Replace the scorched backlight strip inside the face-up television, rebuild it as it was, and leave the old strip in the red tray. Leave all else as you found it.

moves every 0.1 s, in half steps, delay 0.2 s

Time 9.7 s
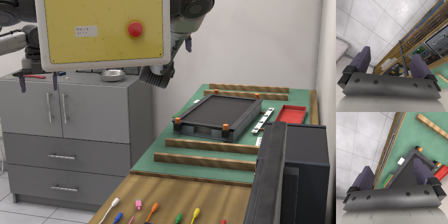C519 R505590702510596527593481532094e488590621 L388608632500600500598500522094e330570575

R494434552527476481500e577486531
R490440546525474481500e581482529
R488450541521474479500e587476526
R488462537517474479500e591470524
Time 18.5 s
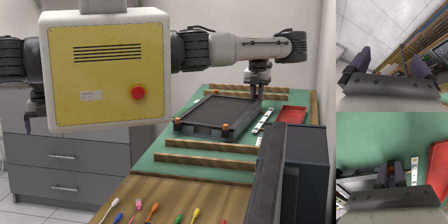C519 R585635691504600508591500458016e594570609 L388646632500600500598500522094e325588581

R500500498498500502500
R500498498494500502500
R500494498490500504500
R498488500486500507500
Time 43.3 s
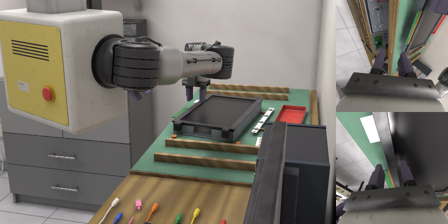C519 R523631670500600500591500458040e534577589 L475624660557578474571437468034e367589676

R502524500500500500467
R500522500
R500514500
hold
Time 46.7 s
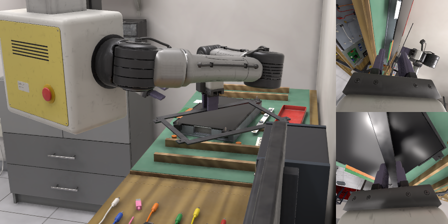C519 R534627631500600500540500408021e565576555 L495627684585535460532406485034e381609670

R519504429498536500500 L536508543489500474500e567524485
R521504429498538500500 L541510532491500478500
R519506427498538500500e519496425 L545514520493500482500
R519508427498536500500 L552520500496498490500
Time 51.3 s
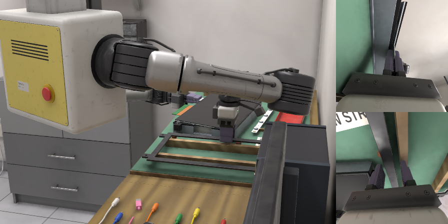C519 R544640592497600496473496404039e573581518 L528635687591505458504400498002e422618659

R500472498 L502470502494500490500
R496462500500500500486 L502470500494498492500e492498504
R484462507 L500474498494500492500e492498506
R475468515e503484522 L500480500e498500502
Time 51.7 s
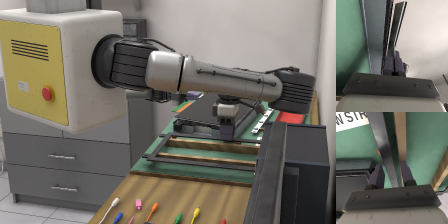C519 R544637592498600497473496404040e573580518 L528631688591502458502400498002e421618659

R465474520 L500490502494500496500
R461476522
R457480522 L500498500494500496500
R455480522
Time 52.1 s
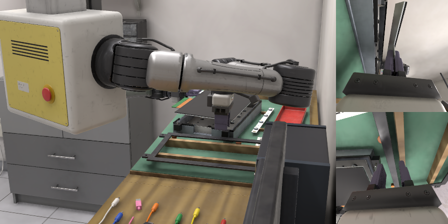C519 R539630594498600497473496404029e574577522 L528628688591500458499400500002e420618660

R457480522
R463482522
R473486515
R482492511
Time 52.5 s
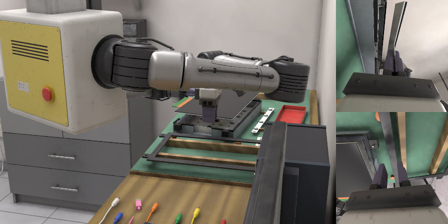C519 R530625599497600497473496404026e573577530 L528628688591499458499400501002e420618660

R492496504
hold
R500500500
hold
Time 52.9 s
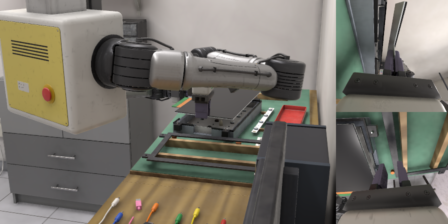C519 R525623601497600497473496404026e572576535 L528628688591499458499400501002e420618660

hold
hold
L502498498
L502498496
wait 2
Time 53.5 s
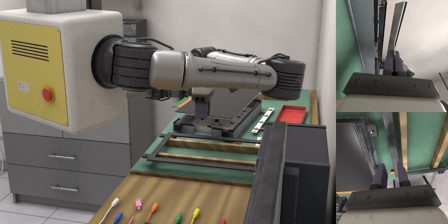C519 R525623601497600497473496404026e572576535 L528628687591499458499400501002e420618660

hold
Re502482502
Re504460504
Re504448506
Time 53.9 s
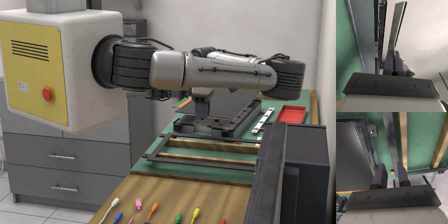C519 R525624601497600497473496404026e572576535 L528628687591499458499400501002e420618660

Re502444508
Re500444510
Re498448508
hold
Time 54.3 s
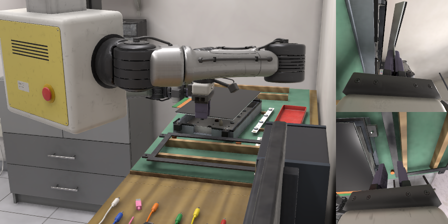C519 R525624601498600497473496404026e572567536 L528628687591499458499400501002e420618660

hold
hold
hold
L490498502
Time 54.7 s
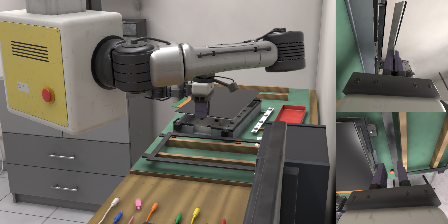C519 R525623601497600497473496404026e572560537 L528628687591499458499400501002e420619660

L478496505
L458496510
L442496512
L433496515
L431494515e436502507
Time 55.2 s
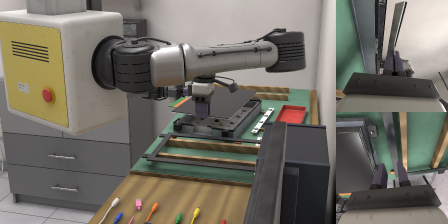C519 R525623601497600497473496404026e572560537 L524628688591499458499400501002e415620661

L433496515496500496500e436500507
L431496515e438502503
L431496515e440506501
L431494515e440502501
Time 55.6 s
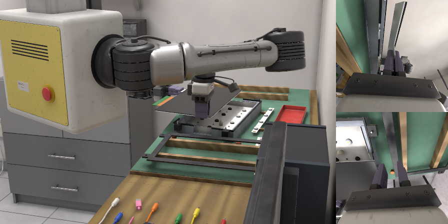C519 R525623601497600497473496404026e572560537 L509627691591498458498400501002e401620663

L433496515e442502498
L431494515e444500496
L431496515e446498494
L433494515e448496494
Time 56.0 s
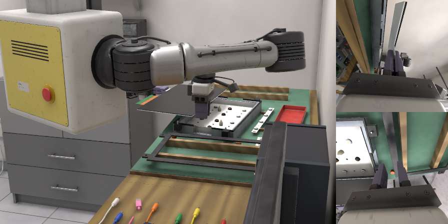C519 R525624601497600497473496404026e572560537 L494627694591498458498400501002e388620663

L435496515e450496494
L439496515e456496494
L454496510e468500491
L472496507e484504491
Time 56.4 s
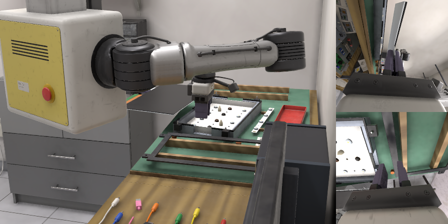C519 R525624601497600497473496404026e572560537 L479626697591498458498400501002e376619662

L488496503e494506492
Le500504496
hold
L500498502
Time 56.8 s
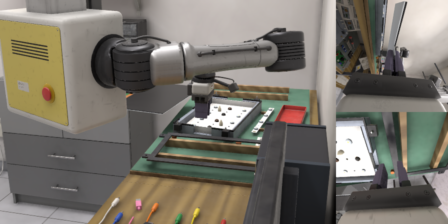C519 R525623601497600497473496404026e572560537 L471626698591498458498400501002e371619661

B500500501
B500501507
B500502519
B499502533
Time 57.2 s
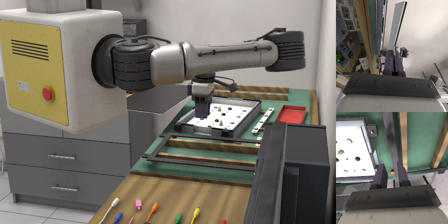C519 R525623601497600497473496404026e572560538 L471626698591498458498400501002e371619661

B498503547
B498504557
B498505566
B499506571
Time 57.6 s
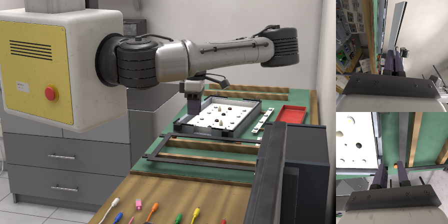C519 R517623612498600496484496401026e571560551 L453626702595498468498400501002e360619656

B499506575
L500498502496500496500 B498506575
B499506572
B500506567
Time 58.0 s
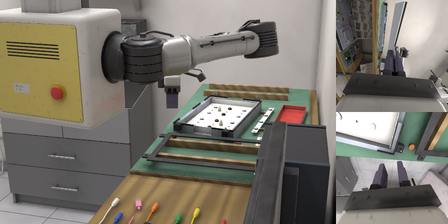C519 R498623630499600496506496400026e564560581 L416626705599498490498400500002e336619640

L504496502 B500505559
L504496502496500496500 B500504549
B500503536
B500502523
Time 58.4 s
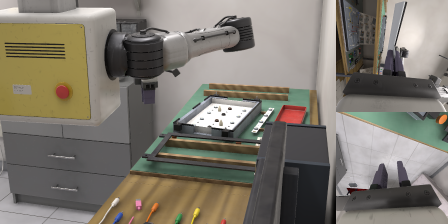C519 R478623643499600496525496403026e552560608 L383626700600498509498400500002e316619620

B500500510
hold
hold
hold
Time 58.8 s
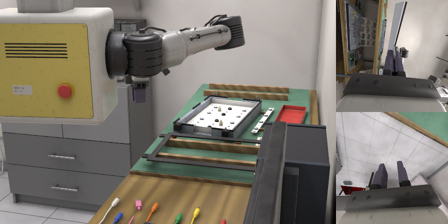C519 R471624646500600496530496405026e546560618 L373626698599498515498400501002e310619611

hold
L498496500500500496500
hold
hold
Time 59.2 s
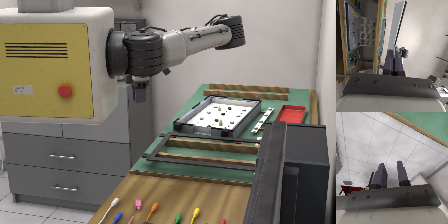C519 R472623646500600496530496405026e546560618 L374626698599498515498400501002e310619612

hold
hold
R516498499500504500500
R536498494500510500500
R564498491502520500500
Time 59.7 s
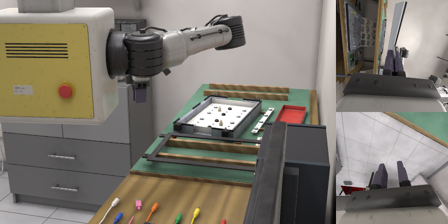C519 R472623646500600496530496405026e546560618 L374626698599498515498400500002e310619611

R590500488502526500500
R605504485502530498500
R609508483502532498500e562502411
R607512483502532500500e556500410
